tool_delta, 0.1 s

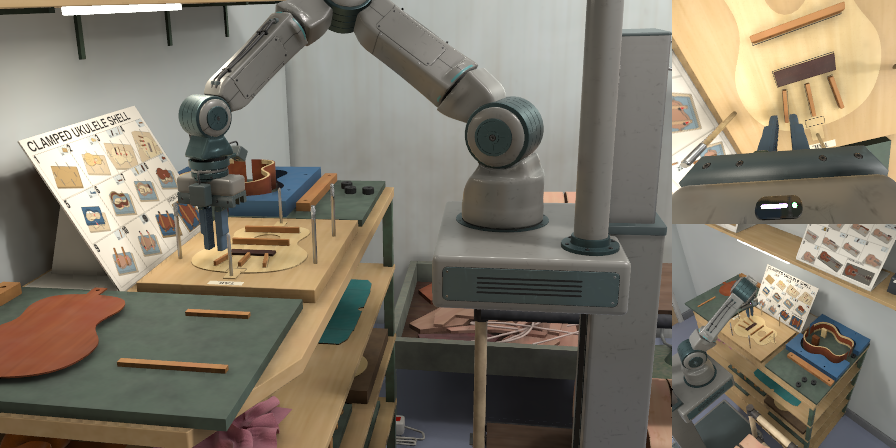R -227 402 1270, 0 100 0, 92 0 -40, 16. Base. Camera 1346, -1 28 96, 100 4 0

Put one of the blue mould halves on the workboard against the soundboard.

R543490485499501498500 B500500500
